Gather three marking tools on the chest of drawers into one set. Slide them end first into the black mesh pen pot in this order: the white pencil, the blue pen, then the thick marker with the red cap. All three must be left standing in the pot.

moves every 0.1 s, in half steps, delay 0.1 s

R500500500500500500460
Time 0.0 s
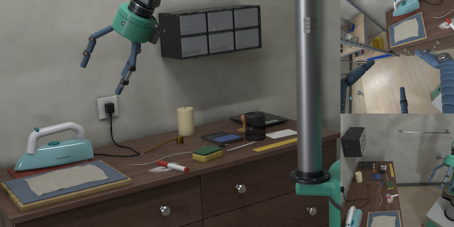C513 R455563613450584520548508587128e606467552

R506502509500506500460
R516506524497516499460
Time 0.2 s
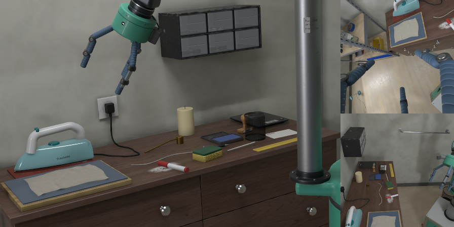C513 R455563613450584520549508587128e606467552

R529514544497526499500
R544524564497534499500
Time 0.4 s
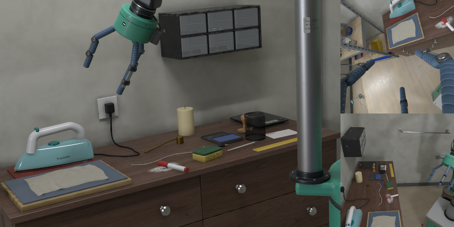C513 R457564617452585523555509583127e607467552

R553532578497538499460
R558534584496540500460
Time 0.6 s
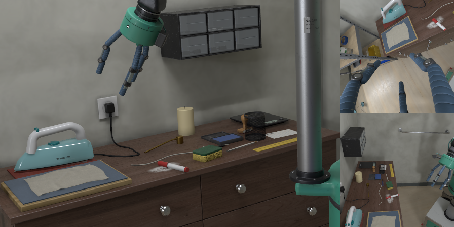C513 R463567624455585528565510575088e607467553

R556536585496542500460
R558538584497542499460
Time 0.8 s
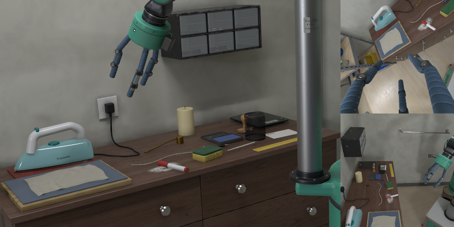C513 R469571633459586532576512565085e607467554

R558538584497542499460
R558538584497542499482
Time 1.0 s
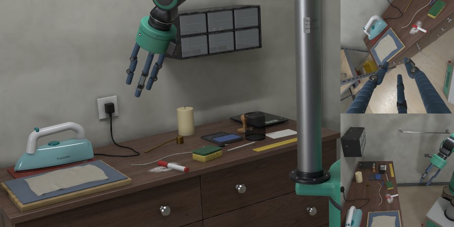C513 R473574640463586536582512555052e606468555

R556540585497542499500
R556542585497542499500
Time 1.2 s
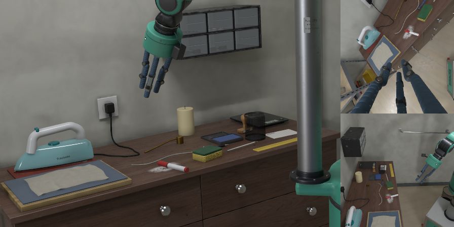C513 R481579651471587540591513539034e604469557

R559544586497542499500
R558542584498542501500
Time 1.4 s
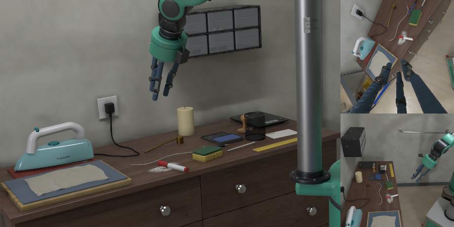C513 R487584660477588542596514524034e602470560

R558542584498542501500
R558542584498542501500
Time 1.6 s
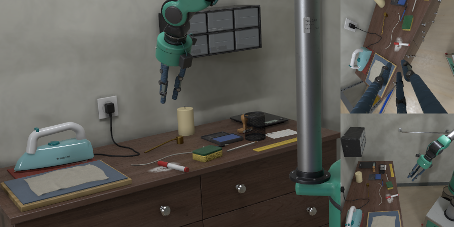C513 R493589669483588544599515509034e599472564

R556546585498542501500
R556546583498540501500
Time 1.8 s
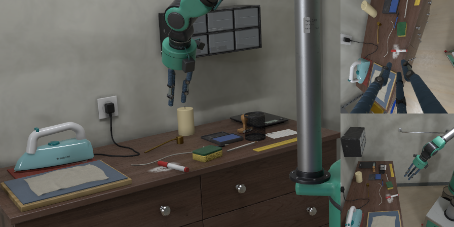C513 R499593678489589545599515494034e597474568

R557546582498540501500
R557548582499542503500
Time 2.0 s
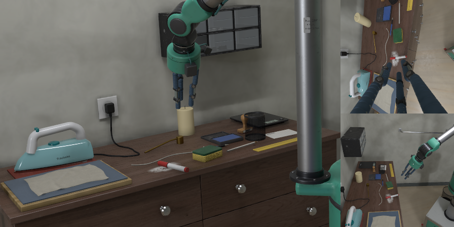C513 R505598687496589545597515479034e594477573

R557548582499542503500
R556548583499542503500
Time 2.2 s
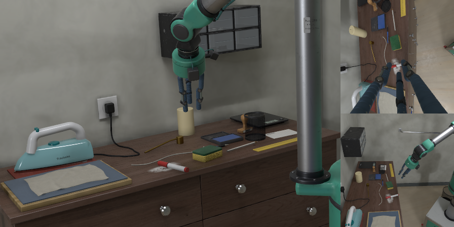C513 R511604695501590544592516464034e591479579

R556548583499540503500
R556550583499540503500
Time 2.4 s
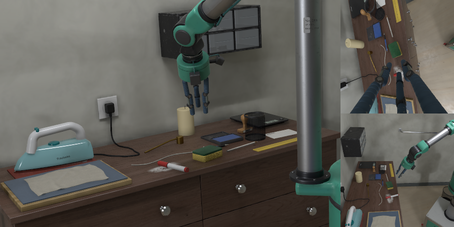C513 R517609704507590542585517450034e588483586

R556552583501542502500
R555554581501542502500
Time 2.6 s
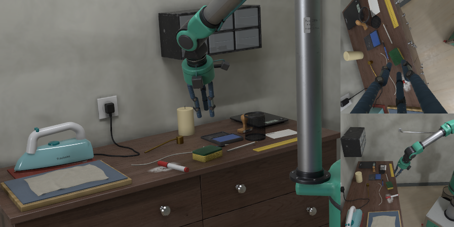C513 R523614713512591540577517438034e586487593

R554554579499540503500
R556554579500540504500
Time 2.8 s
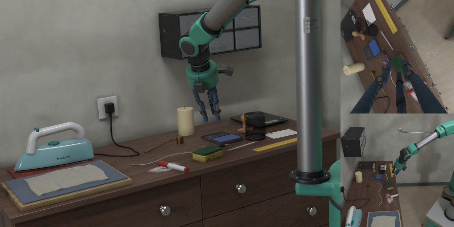C513 R529620721517591537566517427034e583492601

R554558579502542504500
R553560576502542504500
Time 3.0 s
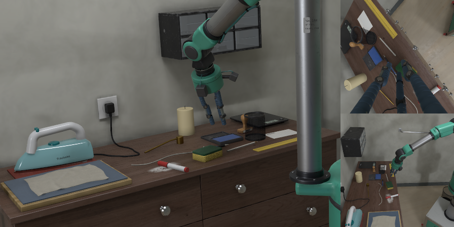C513 R534625728520592534557517420034e582497609

R548564569502540504500
R543562558502540504500
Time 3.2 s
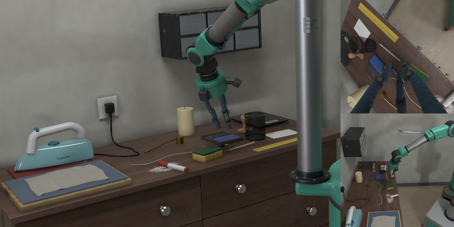C513 R541633738525592529540518410034e581503617

R528550543501536502500
R514540524501528502500
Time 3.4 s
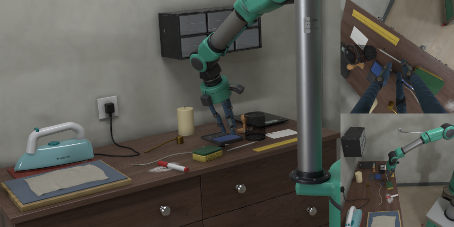C513 R545639744528593525526518405034e580509625

R506522510503516501500
R503506503503506501500
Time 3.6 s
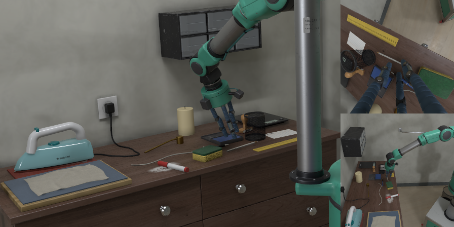C513 R546643745530593522517518403034e579514629

hold
hold
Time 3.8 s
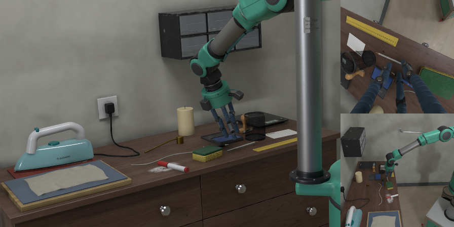C513 R546643746530593523516519403034e579515630

R500504500
R496516502
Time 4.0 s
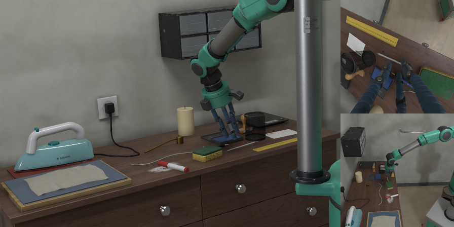C513 R546644746530593523516519403034e579515630

R493532503
R493544503
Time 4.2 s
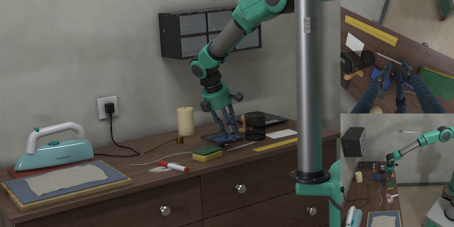C513 R546646746530593523516519403034e578516630

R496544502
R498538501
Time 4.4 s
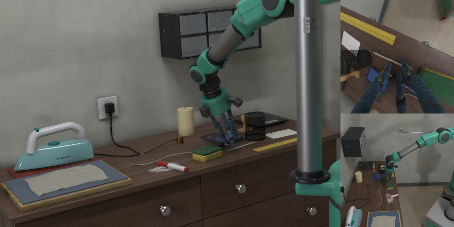C513 R545651746530593523516519403034e577519632

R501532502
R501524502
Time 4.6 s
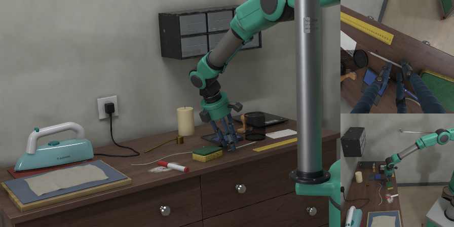C513 R545654746530593523516518403034e577521633

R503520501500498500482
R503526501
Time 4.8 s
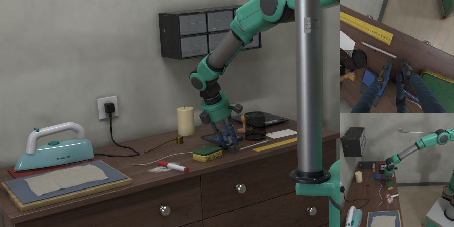C513 R545655747530593523516519403034e576522633

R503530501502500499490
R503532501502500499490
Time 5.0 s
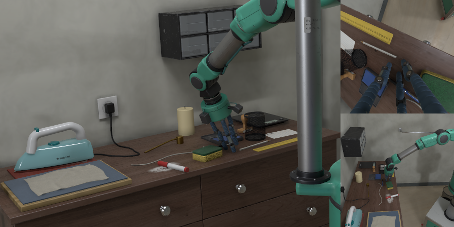C513 R545655747529593523517518403035e576522634

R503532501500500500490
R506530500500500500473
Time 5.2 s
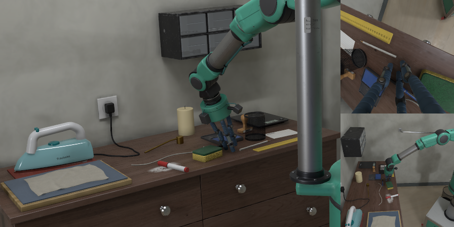C513 R544656747529593523517519403018e576523634

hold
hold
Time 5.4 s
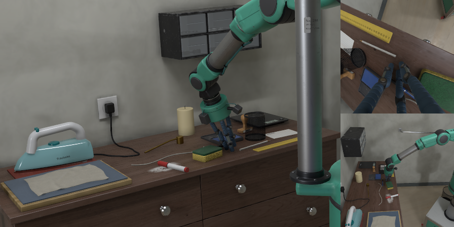C513 R544656747529593523517519403016e576523634

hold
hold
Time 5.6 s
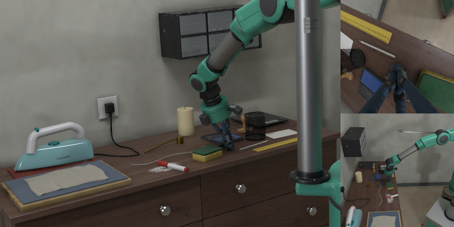C513 R545657747529593523517519403002e576523634

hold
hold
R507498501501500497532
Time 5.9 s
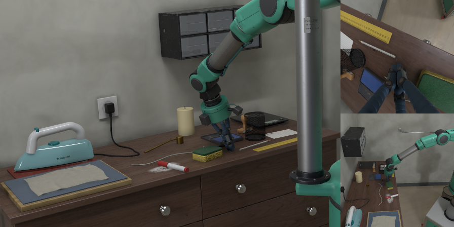C513 R545657747529593523517519403002e576523634

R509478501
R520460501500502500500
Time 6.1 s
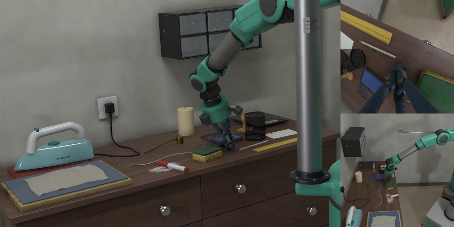C513 R545657747530593523517518403002e576523634

R529456501
R543476500500502500500
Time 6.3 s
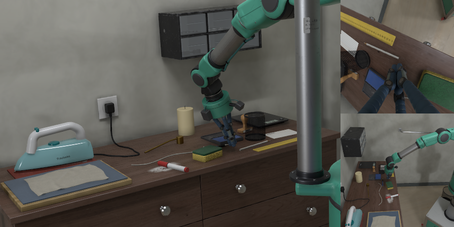C513 R547651747529593523516519403003e577520633

R545492499
R537510500500502500500
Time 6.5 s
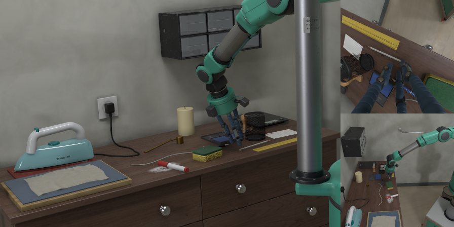C513 R552650747529593523516519403034e580517632

R521526504
R510530503
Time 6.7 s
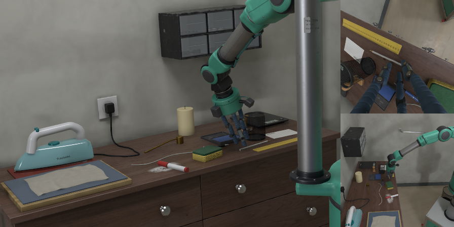C513 R556651747529593523515519403034e582516632

R505524502
R503516501
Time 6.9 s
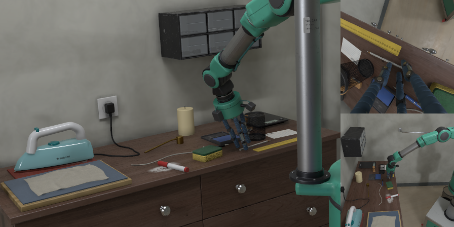C513 R557655747529593522515519403034e582518633

R501516502500500500482
R500520500
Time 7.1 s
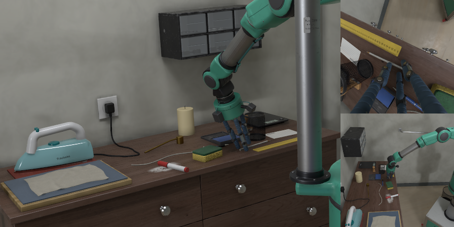C513 R557655747529593522515519403034e582519633

R500524500500500500490
R502524499502500499490
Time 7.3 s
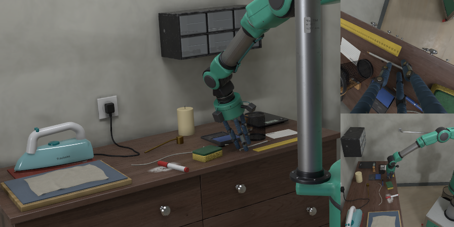C513 R557655747529593522515518403034e582519634

R502526499502500499490
R506520498502500499482
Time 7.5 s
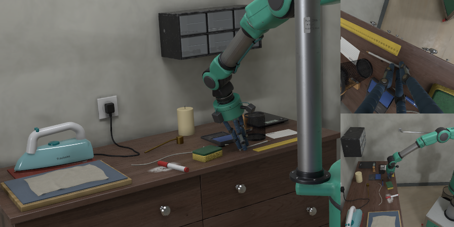C513 R556656748529593523515519403020e582519634

hold
hold
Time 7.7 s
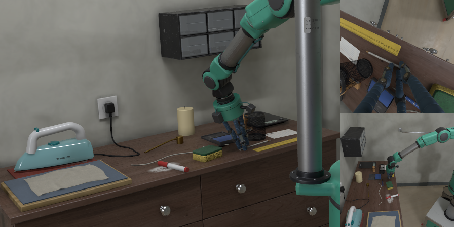C513 R556656747529593523515519403023e582519634

hold
hold
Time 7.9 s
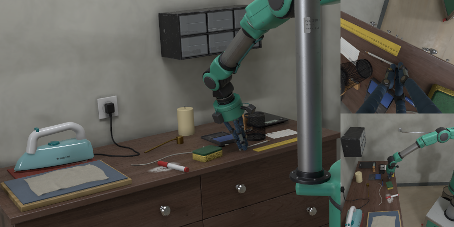C513 R556656747529593523515519403009e582519634

hold
hold
R504506500
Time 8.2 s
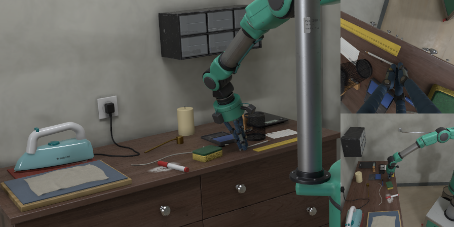C513 R556656747529593523515519403008e582519634

R504494500502502499500
R504474500506506500500
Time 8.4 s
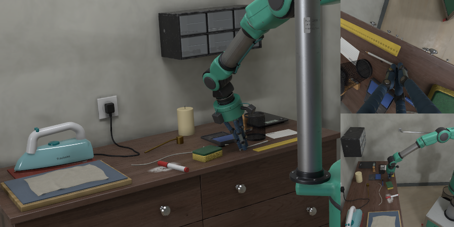C513 R556656747529593523515519403008e582519633

R502450504512510504500
R500436504520516507500
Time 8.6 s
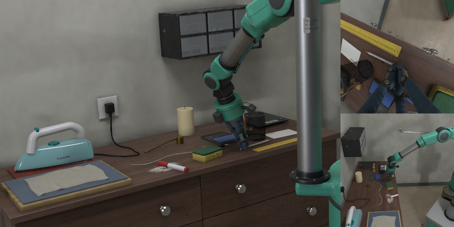C513 R557656747530593523514520403008e582518632

R503440503525520509500
R502438506527520513500
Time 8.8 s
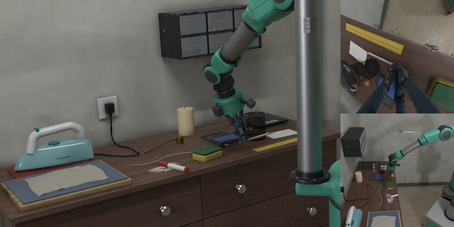C513 R557648748529591529507528404008e584513629

R504438509528520517500
R505440513527520519500
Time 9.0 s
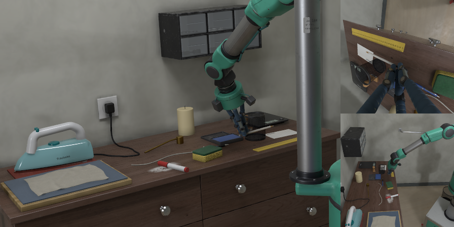C513 R557643748528590534501536407008e586509624

R504440516526518522500
R505440517524518527500
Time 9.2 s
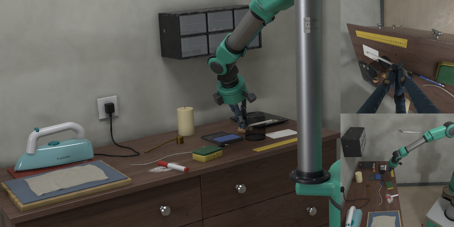C513 R558635750524587544489547412008e589506619

R508444519523518530500
R507444523522516532500
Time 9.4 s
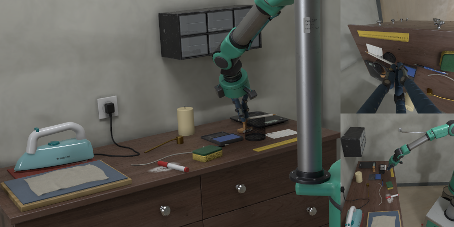C513 R558628752519585550478553418008e592503614

R508444525521514535500
R509444529517514536500
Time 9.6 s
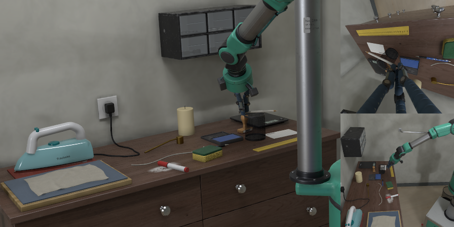C513 R559622754513582556467557425008e596501611

R509446529516514539500
R509450533513512542500
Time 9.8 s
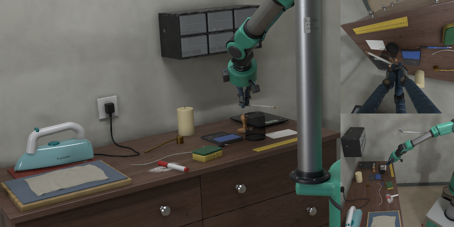C513 R560616757505579561455556430008e599498608

R509452533509510544500
R508460531504508537500e526474506
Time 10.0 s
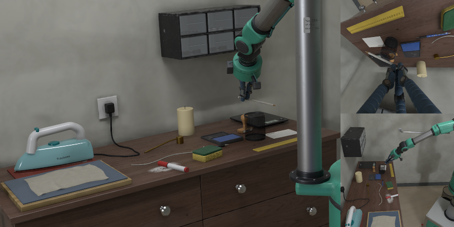C513 R561611760496576565443552436008e603496606

R509470527501506530500
R507474523502504525500
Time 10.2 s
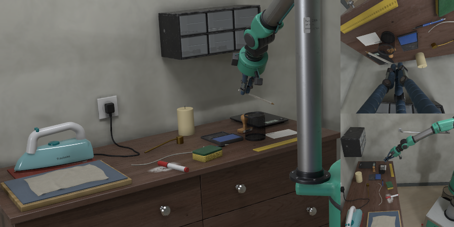C513 R562607764487574566434544439008e605493607

R508476525500504526500
R510478524499504529500
